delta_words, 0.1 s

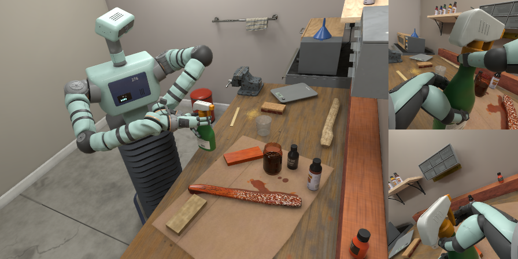R -48 538 857, 57 31 76, 79 1 -61, 41, tips 15 15 104, 16 71 105, 3 65 104. L -51 625 868, 51 55 -67, -80 0 -60, 45, tips 13 -11 105, 18 -69 106, 3 -68 105. Camera 783, -9 57 82, 99 15 0

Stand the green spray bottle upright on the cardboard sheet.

R up 1 near 1 tipaway 0 close 20t500507499i500495500m500499500 L left 1 away 1 tipaway 0 close 15t505471493i500522496m500509498
